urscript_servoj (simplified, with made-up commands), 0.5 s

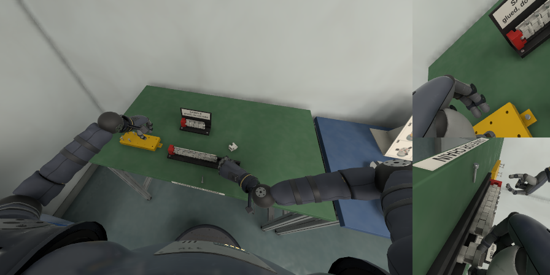R joints 62 39 -122 117 -43 -51 40, 444 -48 49, 88 2 -48, 0 100 4, 10, tips 15 30 125, 15 66 125, 7 44 66, -10 42 59, -22 41 53. L joints 12 51 -19 108 38 -64 21, 524 338 86, 2 4 -100, -99 12 -2, 26, tips 15 -26 125, 24 -67 125, 6 -67 125, -10 -41 66, -21 -39 60. Torso joints 768. Base. Head 7 54. Camera 123 9 651, 59 7 -81, 12 -99 0
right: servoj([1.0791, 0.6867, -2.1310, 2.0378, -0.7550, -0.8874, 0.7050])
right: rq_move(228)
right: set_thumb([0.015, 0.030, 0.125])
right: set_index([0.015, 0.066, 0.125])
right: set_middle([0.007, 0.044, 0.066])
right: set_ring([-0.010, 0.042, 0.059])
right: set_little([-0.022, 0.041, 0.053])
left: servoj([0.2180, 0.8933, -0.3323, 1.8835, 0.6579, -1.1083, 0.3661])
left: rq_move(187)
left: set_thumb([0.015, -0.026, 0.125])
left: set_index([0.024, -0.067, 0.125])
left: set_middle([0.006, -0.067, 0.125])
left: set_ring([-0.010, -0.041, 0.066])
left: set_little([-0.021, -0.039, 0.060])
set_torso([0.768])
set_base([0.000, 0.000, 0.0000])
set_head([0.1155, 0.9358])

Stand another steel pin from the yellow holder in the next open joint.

right: rq_move(255)
right: set_thumb([0.015, 0.035, 0.124])
right: set_index([0.016, 0.060, 0.124])
right: set_ring([-0.010, 0.042, 0.060])
left: servoj([0.2755, 0.9570, -0.3028, 1.5847, 0.8863, -0.9438, 0.0829])
left: set_thumb([0.015, -0.027, 0.124])
set_base([0.000, 0.000, -0.0001])
